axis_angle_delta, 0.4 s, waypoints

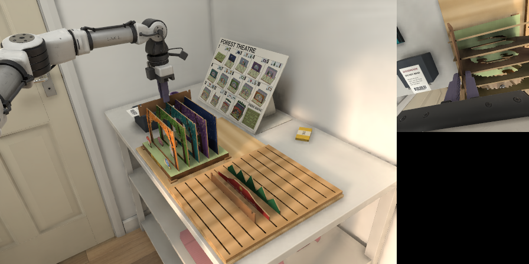R 749 395 184, 1 0 -100, 0 -100 0, 13. Base. Camera 408 -507 591, 39 77 -50, 86 -50 -9

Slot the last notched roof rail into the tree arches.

position: 0.0 -1.7 3.0; rotation: -0.02 -0.19 -0.98 0.5
base: 0.0 0.0 0.0
